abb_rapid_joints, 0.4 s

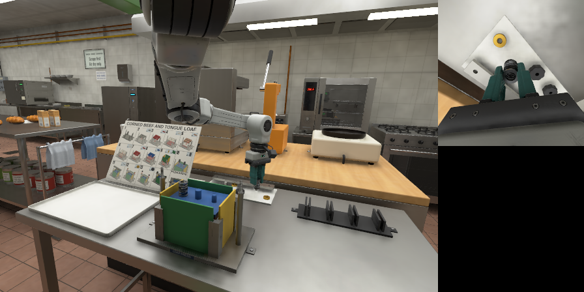R joints -39 64 90 63 -67 -78 -84, 886 10 71, 0 0 -100, -84 55 0, 25. Torso joints 586. Base. Camera 43 -169 400, 90 37 -22, 39 -92 3
MoveAbsJ [-39.0,64.2,90.3,63.2,-66.9,-78.3,-83.5], vmax, fine, tool0;
g_MoveTo 25.4;
Set_torso [586.3];
Set_base [0.0,0.0,0.0];

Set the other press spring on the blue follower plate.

MoveAbsJ [-51.8,67.1,93.4,88.0,-67.4,-85.9,-94.6], vmax, fine, tool0;
g_MoveTo 0.4;
